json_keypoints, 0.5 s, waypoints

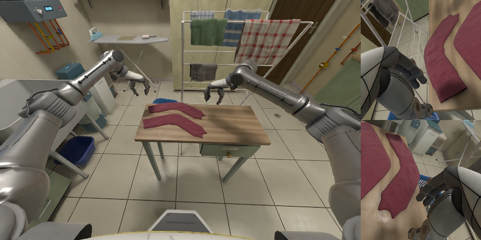R 711 -171 948, 0 0 -100, 60 80 -1, 51, tips 13 17 134, 25 84 135, 6 84 135, -11 85 131. L 778 268 944, 0 -1 -100, -38 93 0, 38, tips 14 -24 134, 25 -78 135, 6 -78 135, -11 -78 131. Base. Camera 138 3 1385, 68 2 -73, 3 -100 0
{"right": {"points": [711.8, -170.3, 1067.6, 690.0, -199.0, 947.7, 732.6, -142.5, 947.4], "thumb": [13.1, 17.3, 134.0], "index": [24.7, 84.2, 135.2], "middle": [6.4, 84.4, 135.3], "ring": [-11.2, 85.4, 131.4]}, "left": {"points": [778.9, 268.7, 1064.0, 767.5, 294.5, 943.9, 789.3, 241.3, 944.2], "thumb": [14.2, -23.9, 134.4], "index": [24.7, -77.6, 135.3], "middle": [6.3, -77.7, 135.1], "ring": [-11.1, -78.3, 131.3]}, "base": [0.0, 0.0, 0.000]}

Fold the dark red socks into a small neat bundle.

{"right": {"points": [712.0, -167.7, 1061.5, 691.6, -196.9, 941.5, 733.0, -139.3, 941.5], "thumb": [12.9, 17.0, 134.0], "index": [24.7, 84.4, 135.3], "middle": [6.4, 84.5, 135.4], "ring": [-11.3, 85.2, 131.3]}, "left": {"points": [780.3, 270.1, 1062.7, 770.3, 297.1, 942.7, 790.6, 243.2, 942.8], "thumb": [14.5, -23.4, 133.7], "index": [24.7, -77.5, 135.6], "middle": [6.4, -77.6, 135.3], "ring": [-11.2, -78.2, 131.3]}, "base": [0.0, -0.2, 0.000]}
